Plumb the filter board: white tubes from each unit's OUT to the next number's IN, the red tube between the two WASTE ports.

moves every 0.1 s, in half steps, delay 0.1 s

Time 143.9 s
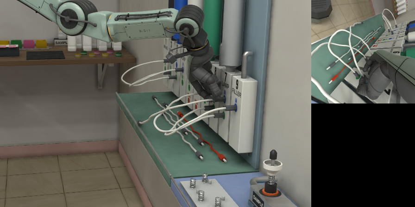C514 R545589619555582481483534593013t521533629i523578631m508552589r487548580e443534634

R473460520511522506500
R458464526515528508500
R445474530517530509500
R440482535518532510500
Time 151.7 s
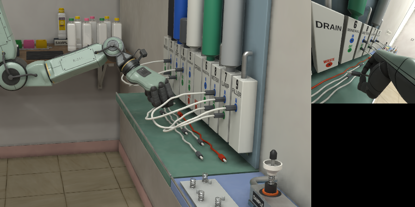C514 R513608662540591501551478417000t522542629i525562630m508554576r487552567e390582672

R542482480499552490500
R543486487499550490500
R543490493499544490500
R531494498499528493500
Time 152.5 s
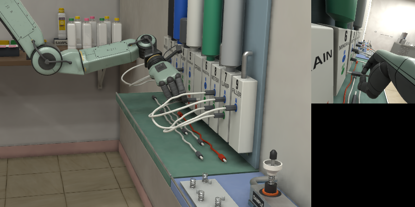C514 R526604657545587479505475403000t522541629i525562630m508554576r487552567e411572679

Rm500500501r500499501
Rm500499502r500499502
Rt500505498m500499502
R500500500
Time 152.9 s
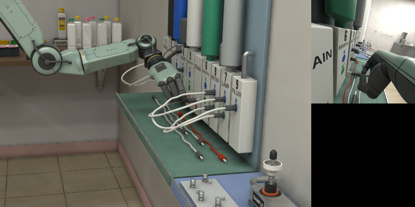C514 R526604657545587480505475403000t522541629i526562630m508554577r487551569e411572679

Rm500500501
Rr500500501
hold
R503500500500502500500
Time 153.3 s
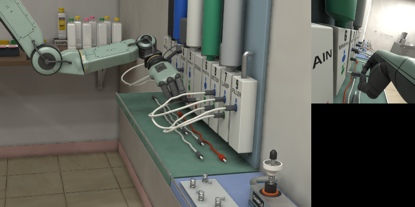C514 R526604657545587480505475403000t522541629i526562630m508553578r487551570e411572679

R506500500499504501500
R513500502500506503500
R517500503500508503500
R517500503
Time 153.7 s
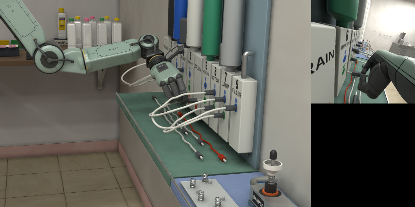C514 R528604657543587477501474403000t522541629i526562630m508553578r487551570e416569680

R515500505501500499500
R514498506502492493500
R514496506502486487500
R520496506503490489500
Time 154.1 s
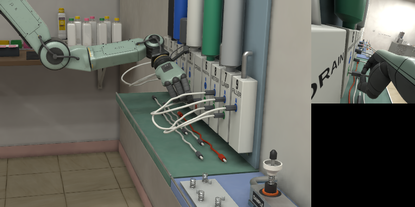C514 R531604658548586480505475403000t521541629i526562630m508553578r487551570e415570680

R528498506t502506498i501495498r500500499
R529500508t502507497i501494497m500500499
R531498509m500500498r500500498
R527498508500498500500t504507497i501493496
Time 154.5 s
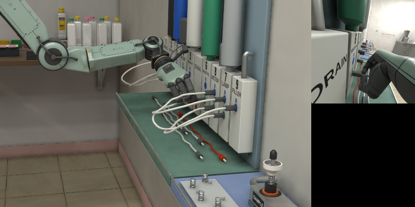C514 R535604659549585481505476403000t519542628i526562630m508553577r487551569e418568680

R527496508t504505499i501495498
Rt504504499m500500502r500499502
Rm500500504r500499503
Ri500495498r500499503
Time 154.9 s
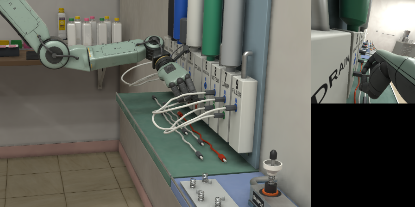C514 R535604659550585482506476403000t518542628i526563630m508553578r487550569e418568680

hold
Rm500499502r500500502
R513498505t505502500i500498499m500500502r500500503
R499498501t505498501i499505500m500498504r500499505
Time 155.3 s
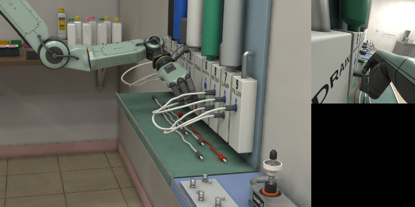C514 R535604659550585482506476403000t517543628i525563630m508553581r487550572e417568680

R496498501t505496501i499511500m500498505r500499506
Rt504495501i498511500m500499505r500499505
Rt504495501i499507500
Rm500501502
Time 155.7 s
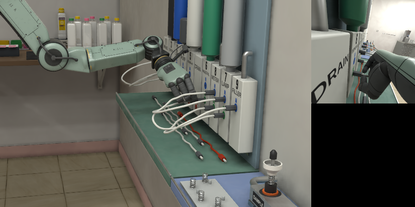C514 R535604660550585482506476403005t521539629i524574630m508551587r487549579e416569680

Rt501499500m500501502
R499496501
R496490501t499500500
R490476507500492500500
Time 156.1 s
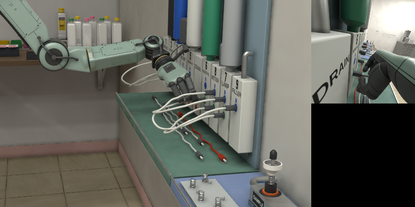C514 R534603660550585482506476403008t523537629i524575630m508552589r487548579e416569680

R487464515501482501500
R479466533503468506500
R476476550503454506500
R474494557503448506500
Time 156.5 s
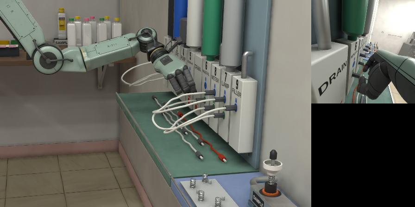C514 R530596667550587495529478407008t522537629i524576630m508552589r487548579e407574678

R476510559504448507500
R477520557504448507500
R477526555504446507500
R477528555507446507500
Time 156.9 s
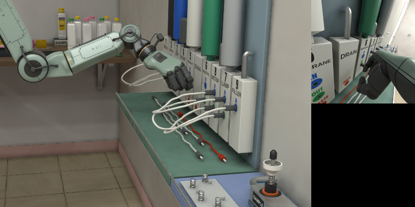C514 R524600681543589515564482426008t522537629i524576630m508552589r487548579e397580675

R477528557507448507500
R479528559505448506500
R479530559504446507500
R480530557505446509500
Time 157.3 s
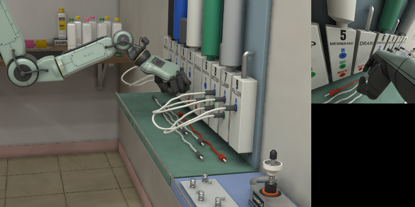C514 R519606694528590532589488456008t522537629i524576630m508552589r487548579e392581672

R479530556507448507500
R479528556507448507500
R480530557505446509500
R483532555505446509500
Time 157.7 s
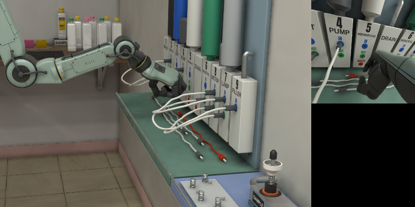C514 R514611706510590542599494489008t522537629i524576630m508552589r487548579e395581671

R483534552505448509500
R486534541504452507500
R492534527505458506500
R495526513504472504500
